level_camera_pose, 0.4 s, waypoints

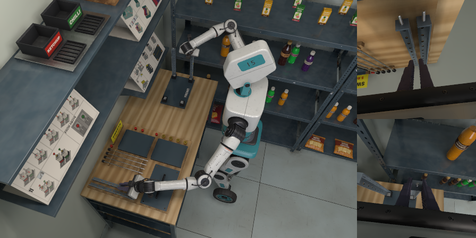R 87 1437 1490, 18 78 59, 96 0 -29, 24. L -358 1657 608, -73 64 24, -31 0 -95, 14. Base. Camera 1727, -1 83 55, 100 1 0
R522859622518578559596500471024 L411914402427564524469500405014 B500500500

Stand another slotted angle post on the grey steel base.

R522860622518579559596499471040
